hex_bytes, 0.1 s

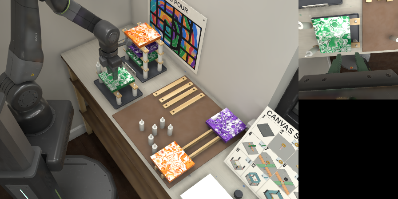R -157 941 901, -1 100 1, 59 1 -81, 35. Base. Camera 1919, 0 78 63, 100 0 0

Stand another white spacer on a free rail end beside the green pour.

805935849800800800ADE800800800
